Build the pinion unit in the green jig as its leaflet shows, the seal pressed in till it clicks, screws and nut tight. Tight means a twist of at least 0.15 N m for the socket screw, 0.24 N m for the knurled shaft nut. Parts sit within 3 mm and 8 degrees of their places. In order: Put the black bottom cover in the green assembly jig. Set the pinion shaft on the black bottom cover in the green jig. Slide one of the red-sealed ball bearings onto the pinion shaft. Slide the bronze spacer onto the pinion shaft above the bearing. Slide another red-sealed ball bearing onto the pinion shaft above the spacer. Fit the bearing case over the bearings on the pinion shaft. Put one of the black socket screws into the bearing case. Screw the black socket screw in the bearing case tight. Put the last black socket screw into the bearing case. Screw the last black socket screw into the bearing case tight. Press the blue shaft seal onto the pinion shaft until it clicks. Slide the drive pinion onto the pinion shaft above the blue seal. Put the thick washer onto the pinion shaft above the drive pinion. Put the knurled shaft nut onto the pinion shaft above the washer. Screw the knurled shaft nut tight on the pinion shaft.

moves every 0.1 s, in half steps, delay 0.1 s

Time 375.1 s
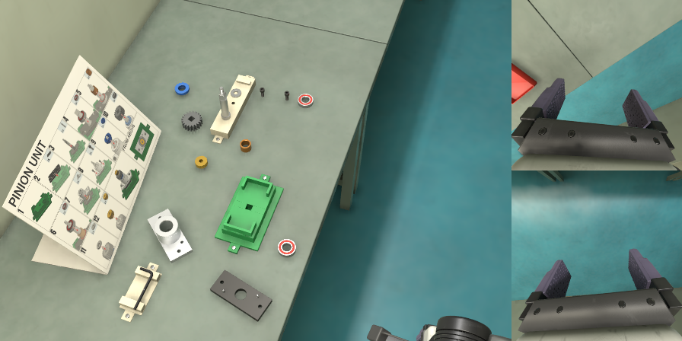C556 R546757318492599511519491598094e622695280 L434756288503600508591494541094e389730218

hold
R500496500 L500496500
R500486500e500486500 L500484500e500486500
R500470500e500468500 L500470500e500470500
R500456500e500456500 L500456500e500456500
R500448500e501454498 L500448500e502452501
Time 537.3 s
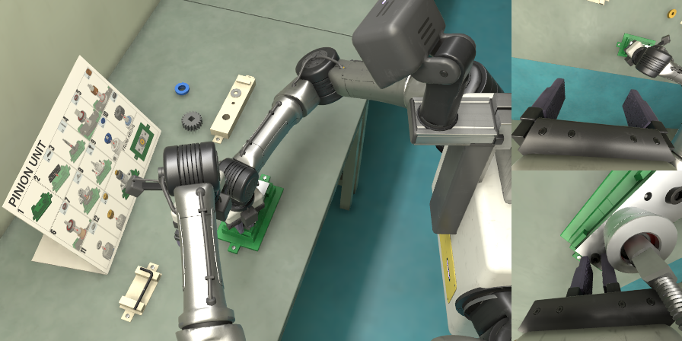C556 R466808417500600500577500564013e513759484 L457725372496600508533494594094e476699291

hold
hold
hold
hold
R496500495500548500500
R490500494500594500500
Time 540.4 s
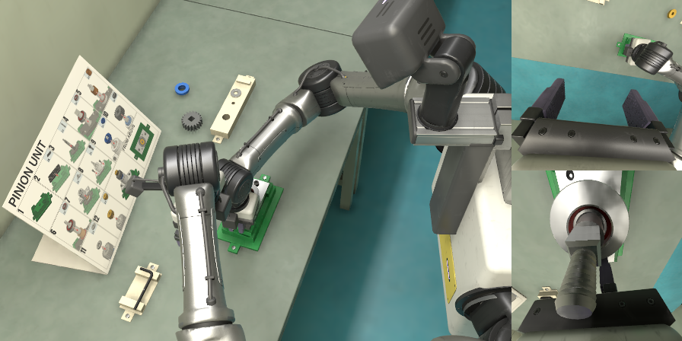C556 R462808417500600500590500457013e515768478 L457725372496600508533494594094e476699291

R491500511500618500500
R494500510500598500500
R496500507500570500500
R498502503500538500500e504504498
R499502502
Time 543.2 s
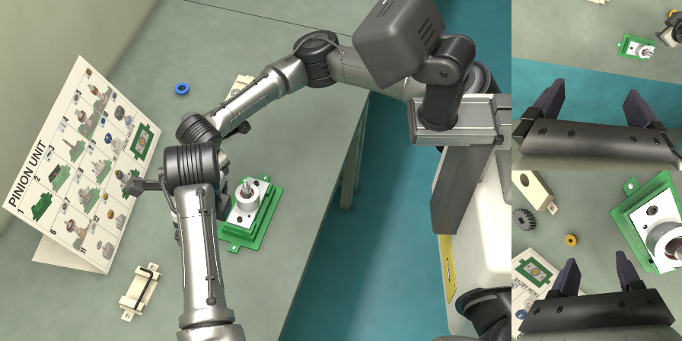C556 R446796455501595531574520436058e511749489 L457725372496600508533494594094e476699291

R466508611526454493500
R464506612526454493500
R463508611526452493500
R462508609526452493500
R462508609526452493500
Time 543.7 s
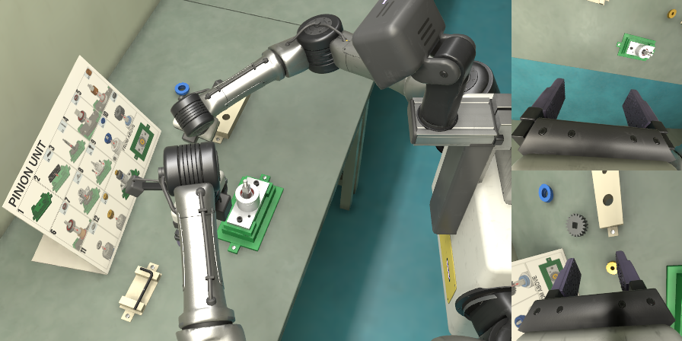C556 R436798484490586550594524477058e514743494 L457725372496600508533494594094e476699291

R462508609526454493500
R460506608526454493500
R462508606524452492500
R462508606524452492500
R462508606525454494500
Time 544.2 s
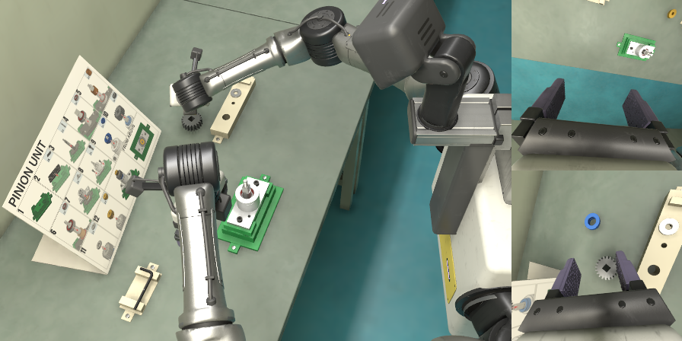C556 R426800512473575561596516522058e515741496 L457725372496600508533494594094e476699291

R460508600525454494500
R465516585523456493500
R472524567520460494500
R482530543517468496500
R489532521513474499500
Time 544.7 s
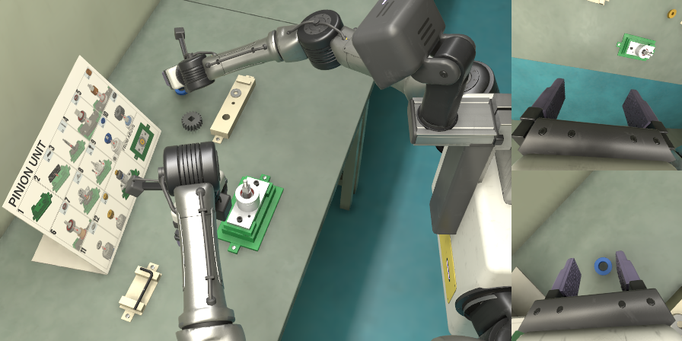C556 R418805533455565561582503556058e514743494 L457725372496600508533494594094e476699291

R494530506507482500500
R497522501506490499500
R498510499
hold
hold
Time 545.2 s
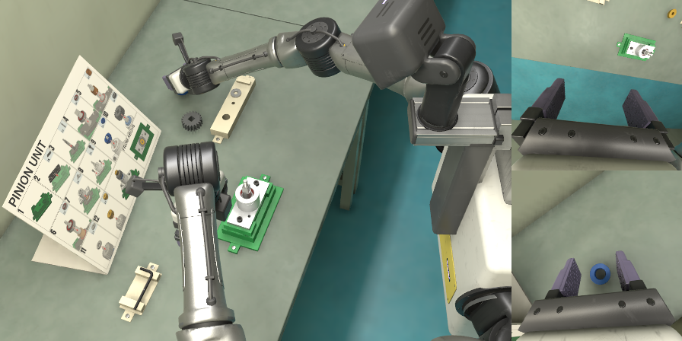C556 R417809534451563560577500563058e513746492 L457725372496600508533494594094e476699291

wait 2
R501510498
R501520498
R499530497
R498532499
R498526499
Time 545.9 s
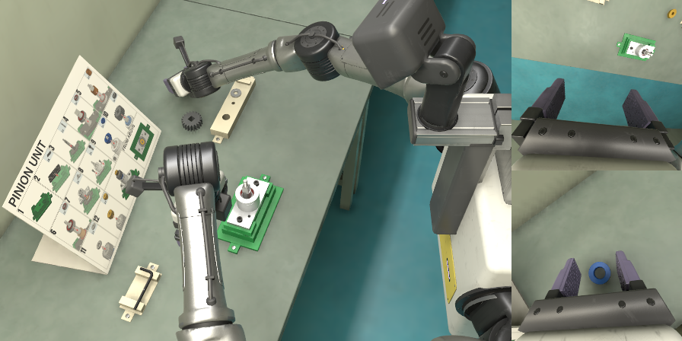C556 R417813533451563560577500563058e511749489 L457725372496600508533494594094e476699291

R502516501
hold
R500502500
R498500499500500500460
R500500500500500500460
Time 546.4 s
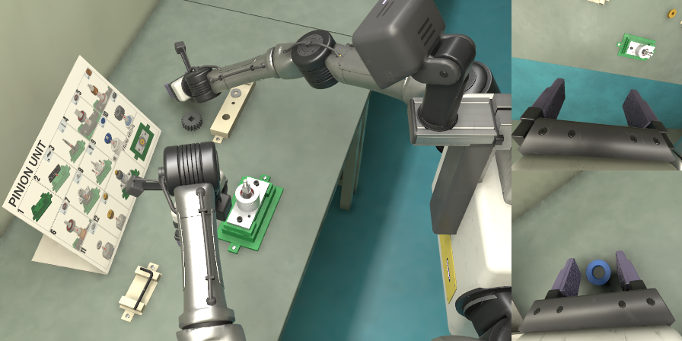C556 R417817533451563560577500563058e511750487 L457725372496600508533494594094e476699291

R500500500500500500460
R502500501500500500460
R500500500500500500460
R500500500500500500461
hold
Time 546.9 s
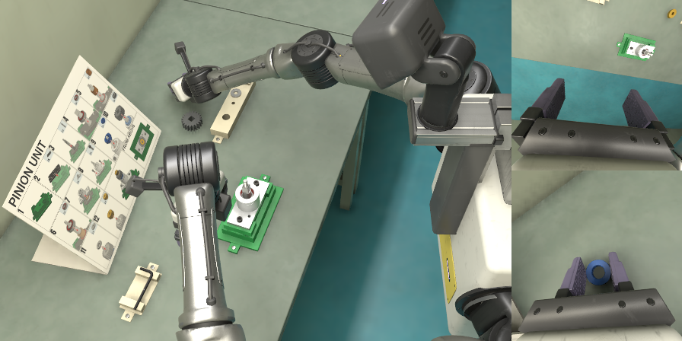C556 R418817533451563560577500563038e511750487 L457725372496600508533494594094e476699291

hold
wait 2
R501490498500498500500
R503480495500496500500
R509466482500494500500
R517460466500492500500
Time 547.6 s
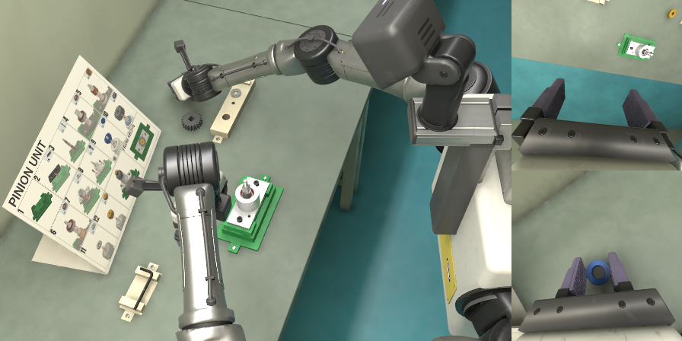C556 R418813531449563559576500565038e514748492 L457725372496600508533494594094e476699291

R527456442500488500500e547460556
R536458424498486499500
R541460412498484499500
R543464406500484500500
R544464405499486502500
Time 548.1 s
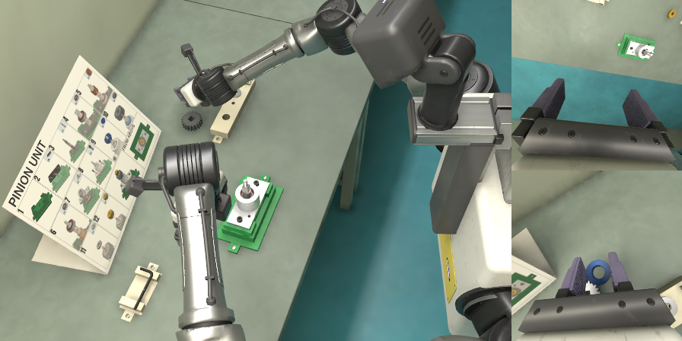C556 R427802512442563552567500574038e527739505 L457725372496600508533494594094e476699291

R543462402500486500500
R544464405500484500500
R545464403500484500500
R545464403498484499500
R543462402498486499500
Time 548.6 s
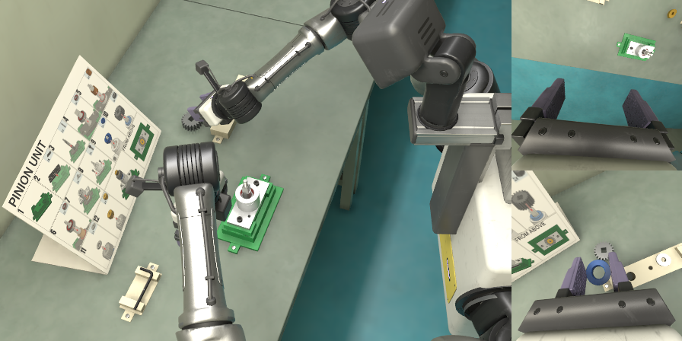C556 R439792487436563544556500583038e534735509 L457725372496600508533494594094e476699291

R544462405500486500500
R545464403500484500500e496492500
R545464403500484500500e489490498
R543462402500486500500
R543462402500486500500
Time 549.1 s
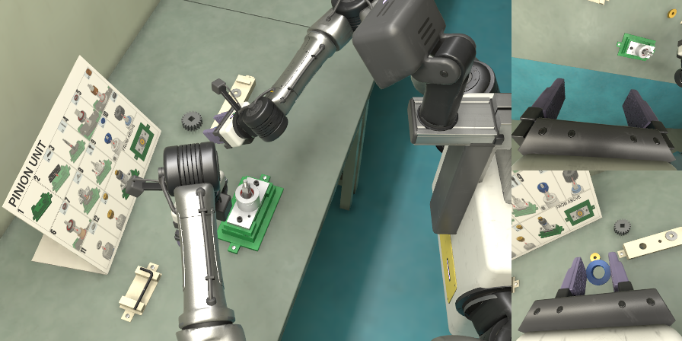C556 R451782463430562535545500589038e532734509 L457725372496600508533494594094e476699291

R543464402500484500500
R545464403500484500500
R543466406500486500500
R535478418498486499500
R527494434498488499500
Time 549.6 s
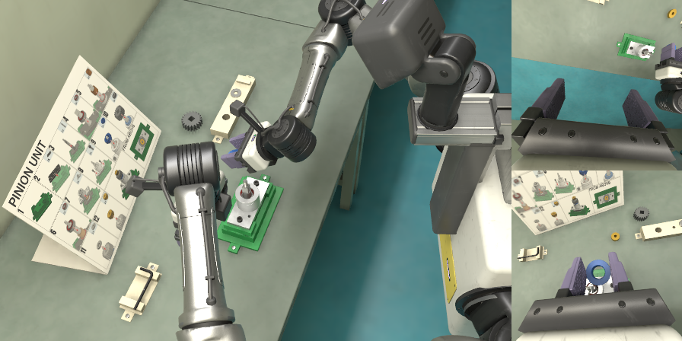C556 R462774439426562525533501594038e524736504 L457725372496600508533494594094e476699291

R520512458500490500500
R511522476500492500500
R505524489500494500500
R499518497
R500510500
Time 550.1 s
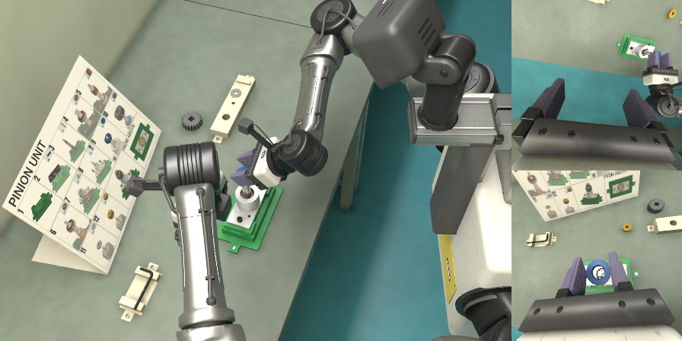C556 R465778433425562521527501596038e522740501 L457725372496600508533494594094e476699291

hold
hold
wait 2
R500510500
R500524500
R500536500
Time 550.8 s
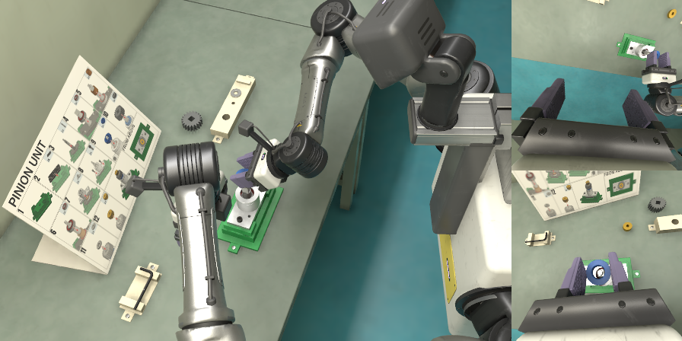C556 R465781433425562521527501596038e522741501 L457725372496600508533494594094e476699291

R500540500
R500542500
R500542500
R501538498
R501532498e498508496
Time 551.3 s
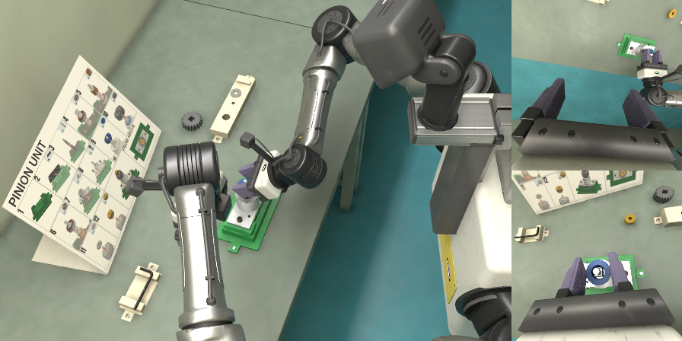C556 R465791433425562521527501596038e523746500 L457725372496600508533494594094e476699291

R500522500
R500514500
R500510500
hold
hold
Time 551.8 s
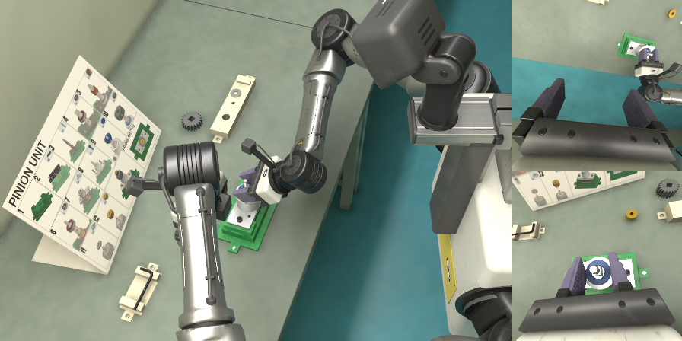C556 R465794433425562521527500596038e523746499 L457725372496600508533494594094e476699291

R500510500
R500516500
R500522500
R500528500
R500526500500500496500
R500526500
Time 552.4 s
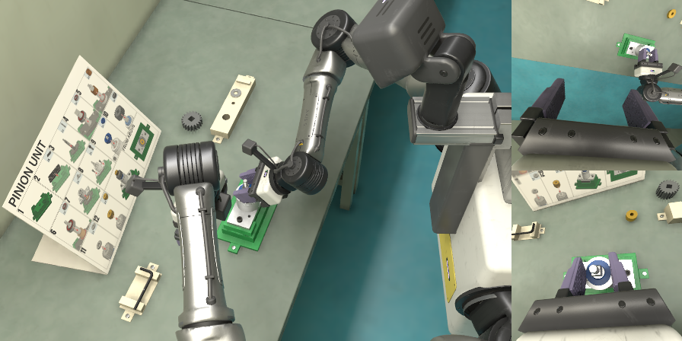C556 R465795433424561521527500596038e523747499 L457725372496600508533494594094e476699291

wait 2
R500518500
R500510500
R500502500499500497500
R500496500
R500494500
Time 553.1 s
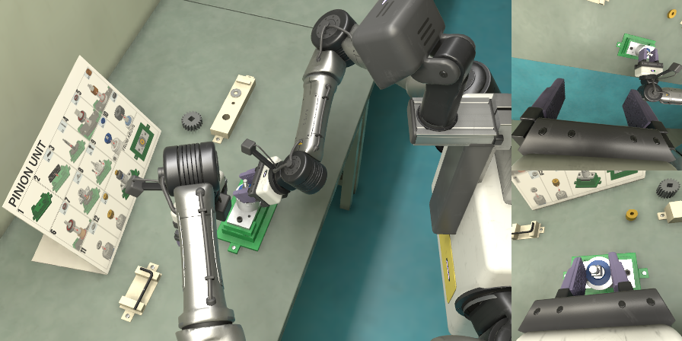C556 R465795433425562521527500596038e523747499 L457725372496600508533494594094e476700291

hold
hold
R500500500
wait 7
R500500500500500500512
hold
